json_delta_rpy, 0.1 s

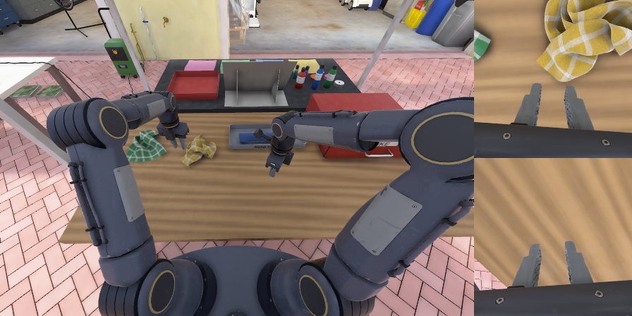R 425 -142 142, 1 0 -100, 87 -50 1, 29. L 575 255 116, 0 0 -100, -16 -99 0, 28. Base. Head 0 52. Camera 49 0 693, 62 0 -78, 0 -100 0

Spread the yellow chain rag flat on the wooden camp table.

{"left": {"position": {"x": 3.0, "y": 3.4, "z": -14.9}, "rotation": {"roll": -0.1, "pitch": 0.2, "yaw": 1.6}, "grip": 0.22}}
